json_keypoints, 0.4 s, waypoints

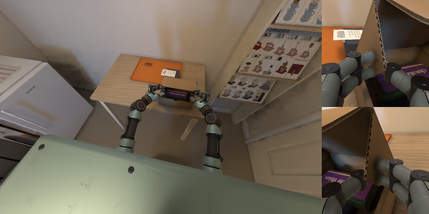R 610 -106 135, 89 40 -21, 39 -92 -10, 0, tips 0 -9 146, 12 8 146, -12 8 146. L 609 110 133, 89 -40 -21, -38 -92 10, 0, tips 0 9 145, 12 -8 146, -12 -7 145. Base. Head 12 58. Camera 118 14 685, 52 11 -85, 21 -98 0
{"right": {"points": [502.6, -153.8, 160.1, 605.8, -96.7, 135.7, 613.5, -115.1, 133.6], "thumb": [0.0, -8.8, 146.1], "index": [11.5, 7.7, 146.1], "middle": [-11.5, 7.6, 145.5]}, "left": {"points": [502.4, 157.7, 158.9, 605.6, 100.9, 134.4, 613.3, 119.2, 132.4], "thumb": [0.0, 9.4, 145.4], "index": [11.5, -8.0, 145.9], "middle": [-11.5, -7.0, 145.4]}, "base": [0.0, 0.0, 0.000], "head": [0.210, 1.012]}

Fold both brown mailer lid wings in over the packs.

{"right": {"points": [496.3, -155.4, 129.1, 601.7, -98.6, 116.6, 609.6, -116.9, 116.0], "thumb": [0.0, 3.2, 140.1], "index": [11.5, 0.7, 144.1], "middle": [-11.5, 1.0, 143.3]}, "left": {"points": [496.7, 160.7, 128.7, 601.8, 103.1, 116.7, 609.9, 121.5, 116.1], "thumb": [0.0, -0.8, 140.5], "index": [11.5, -2.4, 144.3], "middle": [-11.5, -1.0, 142.7]}, "base": [0.0, 0.1, 0.000]}
